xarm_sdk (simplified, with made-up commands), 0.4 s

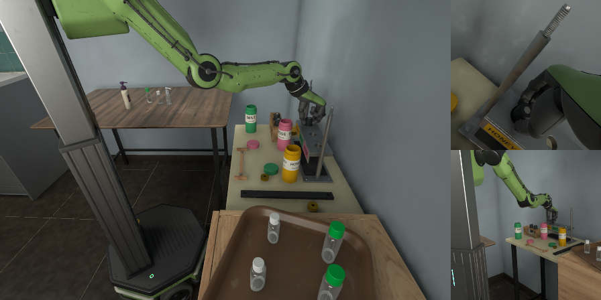R 641 -345 900, 2 0 -100, 90 -45 2, 19, tips 15 26 124, 24 61 125, 6 59 123, -10 43 56. Base. Camera -9 -865 1292, 40 74 -55, 86 -50 -6
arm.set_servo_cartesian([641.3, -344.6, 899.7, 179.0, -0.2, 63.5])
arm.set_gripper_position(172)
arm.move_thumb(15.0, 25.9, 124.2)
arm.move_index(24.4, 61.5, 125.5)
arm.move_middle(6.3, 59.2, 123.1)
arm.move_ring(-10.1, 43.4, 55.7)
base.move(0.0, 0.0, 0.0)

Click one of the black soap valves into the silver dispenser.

arm.set_servo_cartesian([641.2, -344.9, 899.9, 179.7, -0.1, 63.4])
arm.set_gripper_position(300)
arm.move_thumb(15.0, 18.4, 124.2)
arm.move_index(24.3, 72.2, 125.3)
arm.move_middle(6.2, 70.5, 124.0)
arm.move_ring(-10.1, 42.5, 57.7)
